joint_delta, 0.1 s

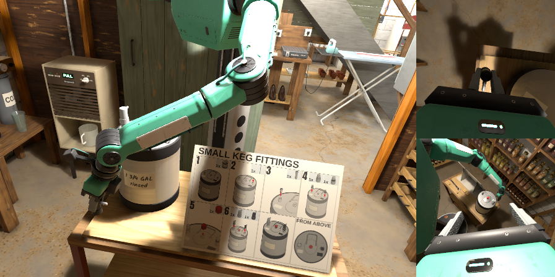R joints 85 38 -27 141 -72 89 7, 319 -80 749, 24 72 -66, 93 3 37, 110. L joints 58 36 -85 62 -97 49 -31, 703 280 127, 20 -25 -95, -80 -60 -1, 23. Torso joints 862. Base. Camera 882 891 687, -61 -62 -49, -75 66 8

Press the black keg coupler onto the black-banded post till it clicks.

L538549490591445534673478
